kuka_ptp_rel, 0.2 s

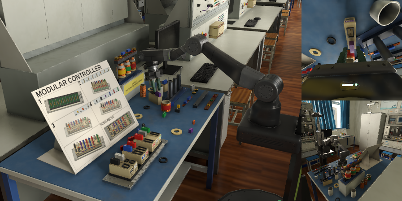R joints 7 74 26 6 95 19, 736 -125 96, -26 13 -96, -44 -90 0, 29. Torso joints 488. Base. Camera -96 1613 886, 41 -81 -41, -89 -45 -1

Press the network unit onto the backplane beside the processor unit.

PTP_REL {A1 0.07, A2 0.76, A3 0.32, A4 0.05, A5 -1.04, A6 0.02}
